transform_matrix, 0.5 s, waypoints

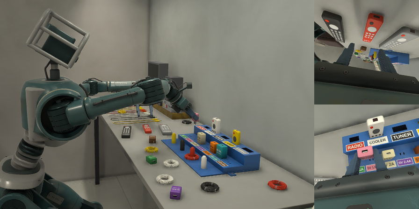R 636 -24 132, 71 0 -70, 0 -100 0, 33. L 500 311 75, -11 -72 -68, 99 -16 1, 60. Base. Camera 13 -1302 463, 32 93 -19, 95 -32 2
right matrix: 0.701 -0.005 0.714 0.636 -0.004 -1.000 -0.003 -0.024 0.714 -0.001 -0.701 0.132; gripper: 0.033
left matrix: 0.116 0.987 -0.109 0.500 0.670 -0.159 -0.725 0.311 -0.733 0.011 -0.680 0.075; gripper: 0.060
base: 0.000 0.000 0.000

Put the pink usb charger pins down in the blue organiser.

right matrix: 0.702 -0.003 0.712 0.637 -0.005 -1.000 0.001 -0.026 0.712 -0.004 -0.702 0.126; gripper: 0.023
left matrix: 0.115 0.987 -0.113 0.501 0.672 -0.161 -0.723 0.309 -0.731 0.007 -0.682 0.072
base: 0.001 -0.001 -0.003
